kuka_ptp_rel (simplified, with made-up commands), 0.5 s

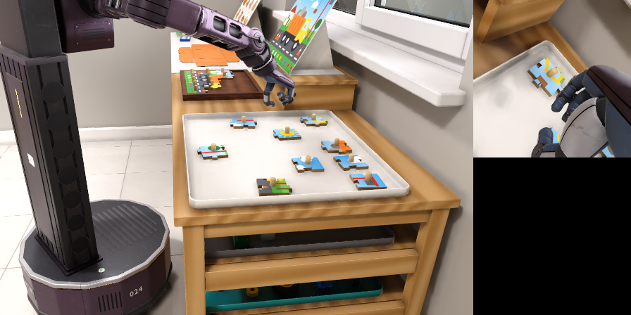R joints 77 109 -99 104 68 -35 34, 331 -544 805, 0 0 -100, 91 -42 0, 12, tips 15 22 91, 15 57 92, 6 37 62, -8 34 55, -18 33 50. Torso joints 558. Base. Camera -492 -1239 1161, 63 65 -43, 73 -69 2

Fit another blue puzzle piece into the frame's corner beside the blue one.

PTP_REL {A1 -0.48, A2 -0.92, A3 -4.75, A4 -7.42, A5 -6.32, A6 2.10, A7 13.94}
GRIP(12.4)
